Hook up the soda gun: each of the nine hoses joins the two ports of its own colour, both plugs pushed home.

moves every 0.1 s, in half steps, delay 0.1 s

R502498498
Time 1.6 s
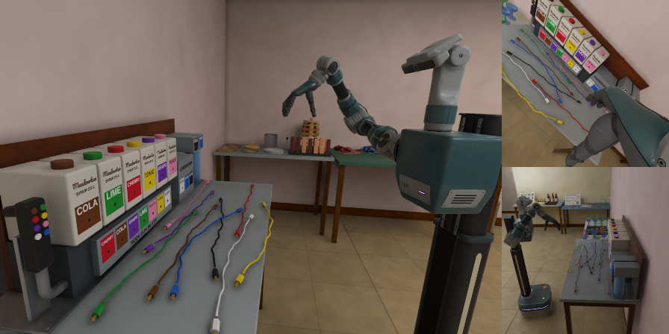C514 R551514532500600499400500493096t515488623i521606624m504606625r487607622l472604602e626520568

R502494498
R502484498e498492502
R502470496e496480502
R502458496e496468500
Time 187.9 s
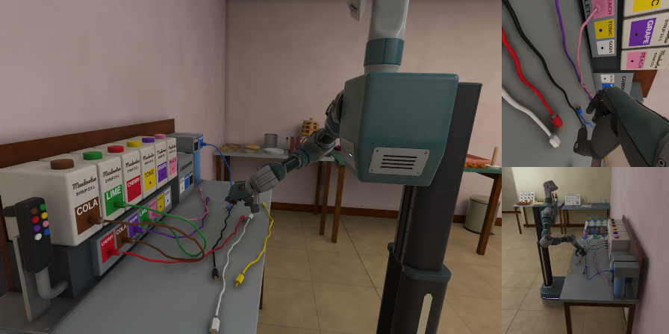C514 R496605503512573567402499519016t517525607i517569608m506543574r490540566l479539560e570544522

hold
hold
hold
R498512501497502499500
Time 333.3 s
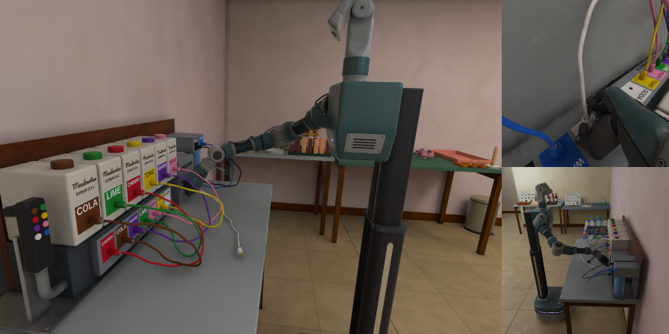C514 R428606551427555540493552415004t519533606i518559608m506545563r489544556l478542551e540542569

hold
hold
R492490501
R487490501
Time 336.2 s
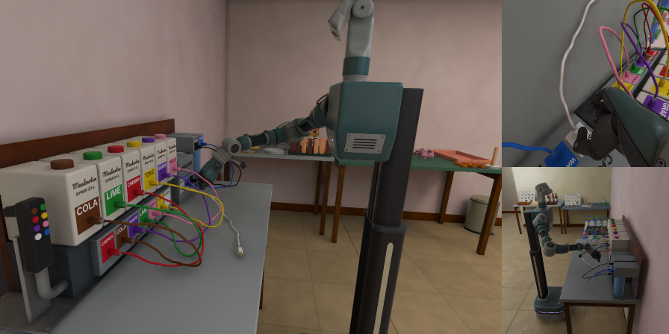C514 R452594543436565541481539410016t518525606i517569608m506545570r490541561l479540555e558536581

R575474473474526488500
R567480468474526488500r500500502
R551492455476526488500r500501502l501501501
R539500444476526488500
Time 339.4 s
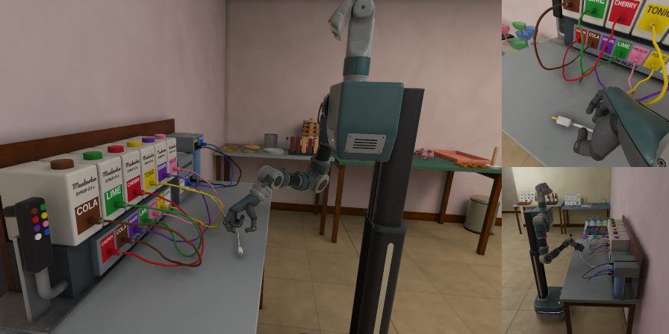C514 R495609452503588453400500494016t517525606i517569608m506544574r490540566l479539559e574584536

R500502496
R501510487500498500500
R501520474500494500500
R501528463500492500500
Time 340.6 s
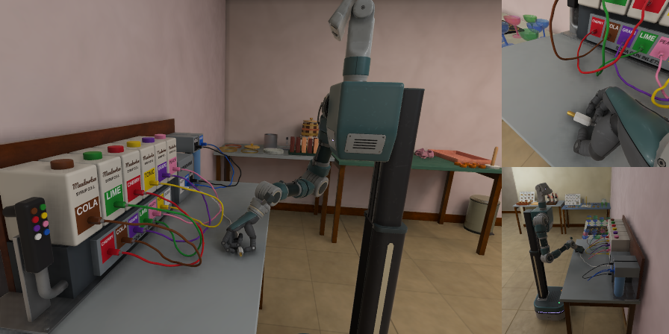C514 R495621441506589454401500487016t517525606i517569608m506544574r490540566l479539559e571586530

hold
hold
hold
Rt500504501i500496500
R501502497i500495500
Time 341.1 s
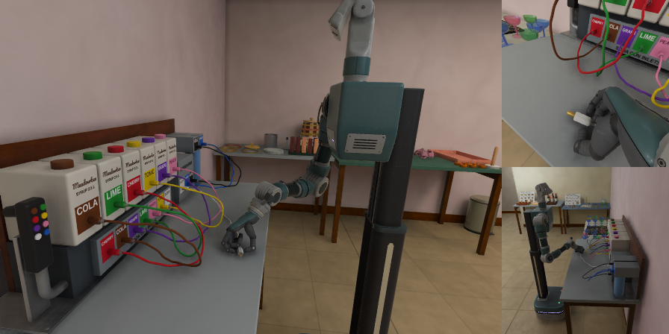C514 R495621441506589454401500487016t517525606i517569608m506544574r490540566l479539559e571586529

Rt500504500i500495500
Rt500503500i501495500
Ri501495500
Rt500502500i501495500
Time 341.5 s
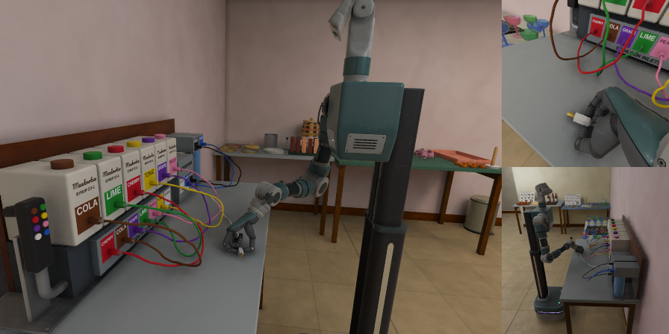C514 R495621441506589454401500487008t518530607i518561608m507544574r490540566l479539559e571586529

Rt500498500i500499500
Rt500507497i501492496m500500499r500500499l500500499
Rt501516493i503485491m500500497r500500497l500500497
Rt502518491i504483489
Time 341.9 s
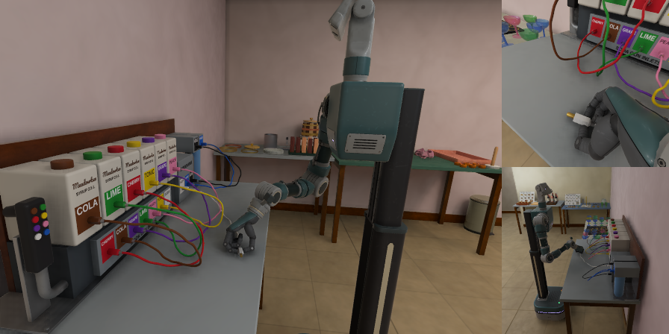C514 R495621441506589454401500487004t518531606i518558607m507544573r490540565l479539558e571586529

Rt502516492i503486492m500500497r500500497l501500497
Rt501515493i502487494m500500497r500500497
Rt501510496i502491497m500500497l501501498
Rt501510495i501490496m500500497r500500497l500500498
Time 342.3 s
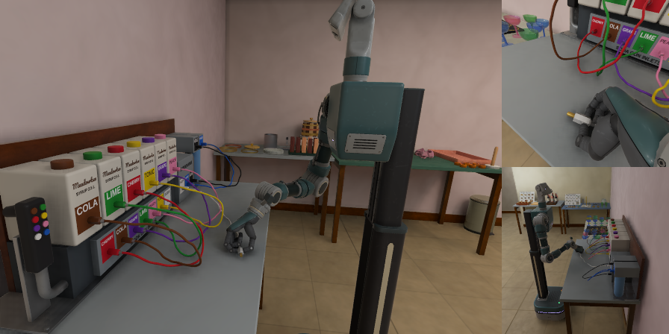C514 R495621441506589454401500487003t518532607i521558607m507544569r490540561l479539555e571586529

Rt501512494i499488494m500500497l500500498
Rt501514492i500486492m500500497r500501497l500500498
R502500499t502517490i502484490m500500497l500501498
R502488499t502519488i502482488r500501498
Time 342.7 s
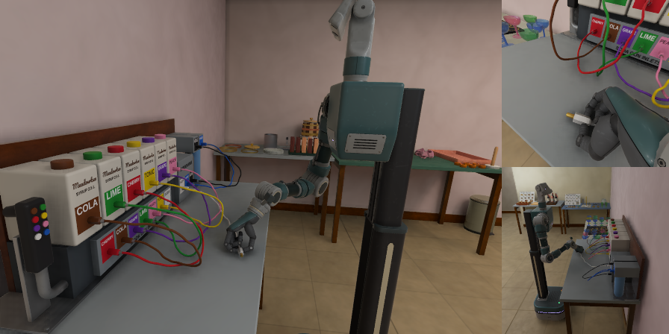C514 R495621441506589454401500487003t518533607i521558607m507544565r490541558l479540553e571586529

R500472500t503518489i502483489m500501498r500501498l500501499
R498454505499506498500t502514492i502486492m500501498l500501499
R494444513499512498500t501509495i501490495m500501498l500501499
R491454527497522497500i501491496r499501499l500501499
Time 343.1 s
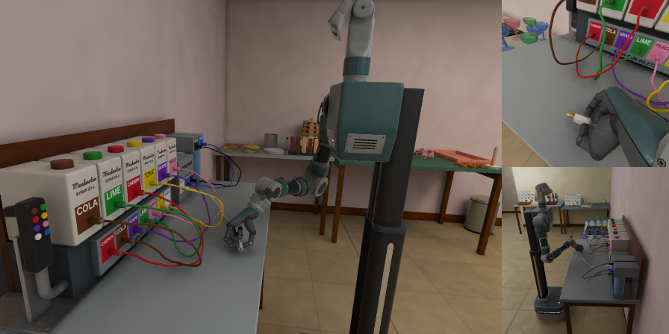C514 R495614443505588454400501490003t518533607i520558607m507545563r490542556l478541551e571586529

R487470539496532495500
R484478547496536495500t501509495r500501500
R483478545496536495500t501510494i502489494m500500501r500501500
R483480545495536493500t501509495i502490495
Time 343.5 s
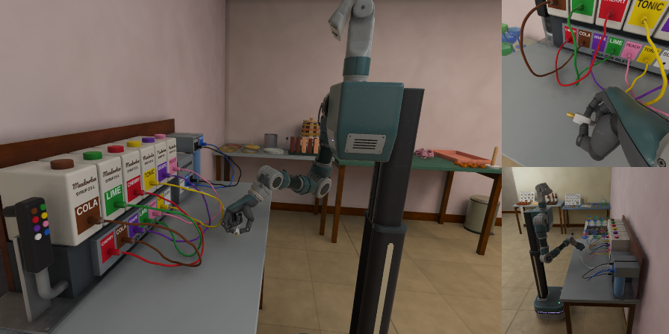C514 R491607452497587451401504514004t517533607i519558608m507545562r490543556l478542550e576587527

R483480545495536493500t501510494e513504489
R483480545496536495500t501509495e510504488
R485480544496538495500e510504481
R485480544496536495500
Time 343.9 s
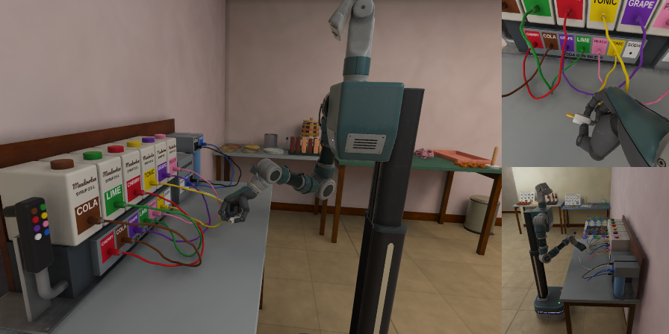C514 R486602463486585449410511543004t517533607i520558608m507545563r490543556l478542550e578588524

R485480544496536495500
R483480545496536495500e483500500
R482478543496536495500t501510494e473498508
R483478545496536495500e474498504
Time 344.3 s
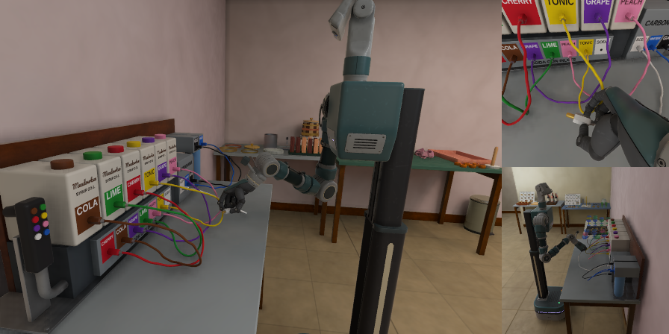C514 R482597474476584451426516565004t517533607i520558608m507545563r490543556l478542550e576588522

R485480544495536493500t501510495e471496507
R484478542495536493500e468496501
R482478543496536495500e471498492
R484478542496536495500e465494503
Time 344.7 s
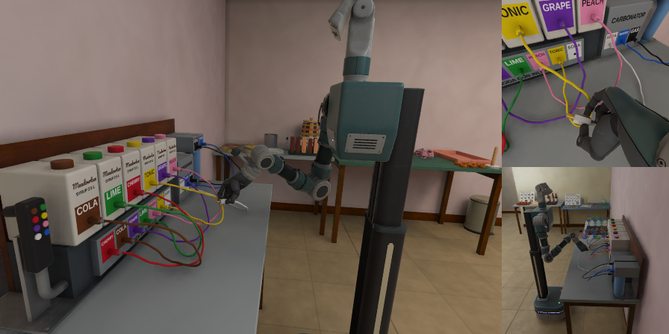C514 R478594483468583455444522580004t517533607i520558608m507545563r490543556l478542550e570588522

R482480543496536495500e460492507
R473486542495536493500e458492501
R461494538495536493500e448486503
R440506534496536495500e440484493
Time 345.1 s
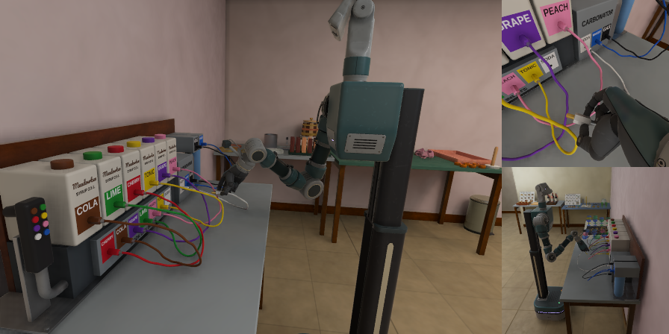C514 R472590493460583462469527591004t516533607i520558608m507545563r490543556l478542550e560585523

R420520533496536495500e435484476
R411528530496536495500t502511494i500489495e431482464
R410530528496536495500t502513492i501487493e428476463
R409534526496534495500t503515491i503485492e427470466
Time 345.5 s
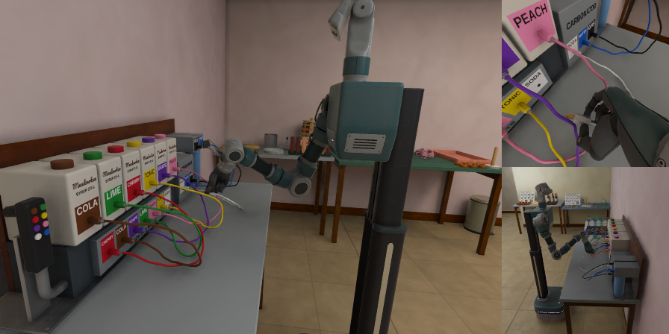C514 R454595501454584471496531595004t517533607i518558608m507545563r490543556l478542550e545581517

R411536524496528495500t503517490i504483490e428464470
R425536516499520496500t503519489i504482489e439466476
R440534510500512500500t503521487i504480487
R458528508500506500500
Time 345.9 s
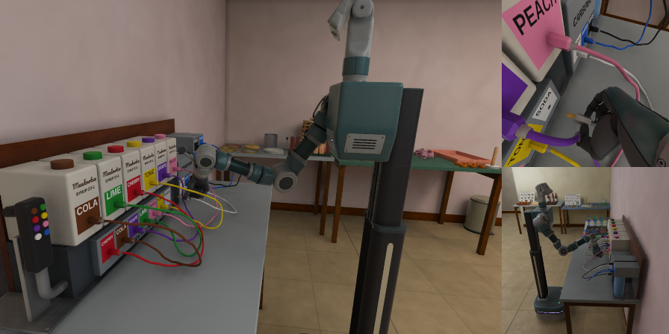C514 R435604506453585478515533593003t517533607i518558608m507545563r490543556l478542550e532574511

R474518504500504500500t503519489i504482489
R487508501t503515492i503485492m500500499
Rt502510495i501489495r500501499
R501500497i502489495
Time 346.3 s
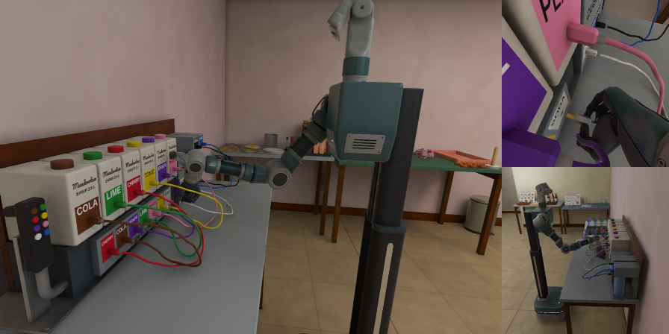C514 R430607507452585479518533593003t516533607i518558608m507545562r490543556l478542550e529572510

hold
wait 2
R499500498
R496498500
R491496499m500500501r500499501
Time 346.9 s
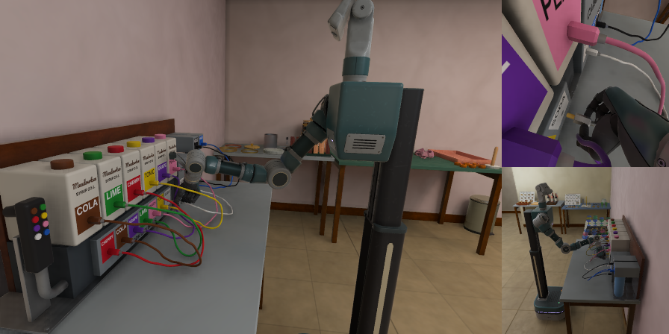C514 R430607507452585479518533593004t516533607i518558608m507545562r490544555l478542550e529572510

R489498500501502502500
R489500500
R491498499
R493494498501502504500
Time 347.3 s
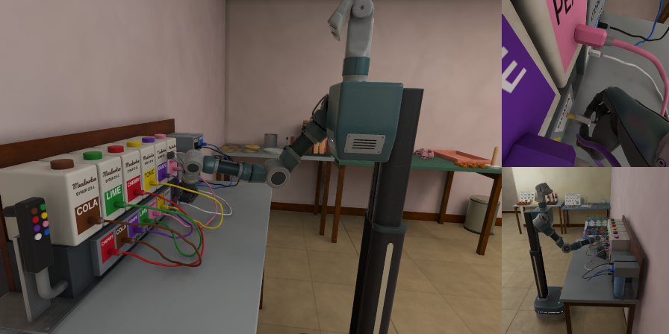C514 R427607507451585479518533593004t516533607i518558608m507545563r490543556l478542550e527570509

R494492500500502506500t502511494i502488494
R491494499501502508500t503514492i503486492
R487496501502502510500t503516491i503484491
R487496499502502510500t504518489i504482489
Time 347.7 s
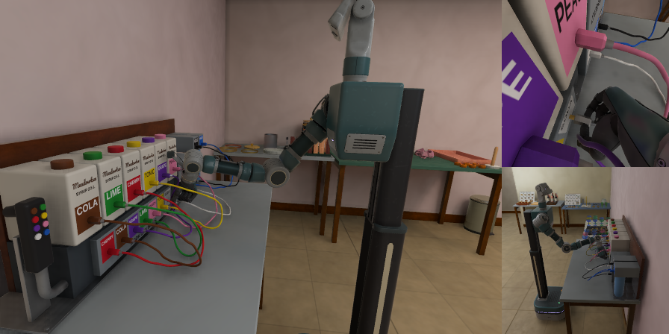C514 R425606508446582480518534592004t516533607i518558608m507545563r490543556l478542550e527571509

R493496498502502506500t504520488i504481488
Rt505521487i504479486
hold
hold
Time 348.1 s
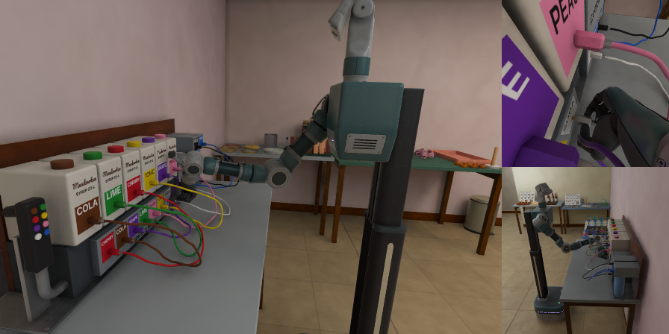C514 R425606508444581482518533593003t515533607i518558608m507545563r490543556l478542550e528571509

R490494497
R484494498501500502500
R480494497
R477492496500500504500
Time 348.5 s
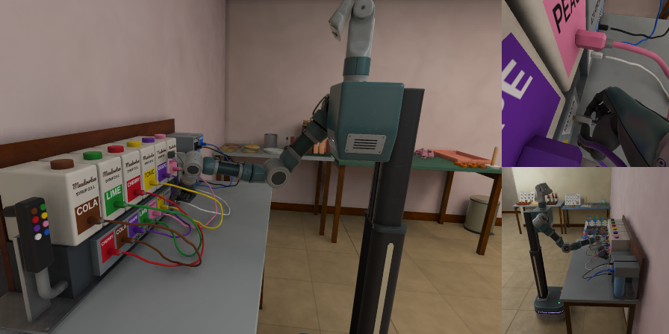C514 R424606508444581482518533592003t515534606i518558608m507545563r490543556l478542550e527570509

R475492497
R480492497501500502500
R480492497
hold
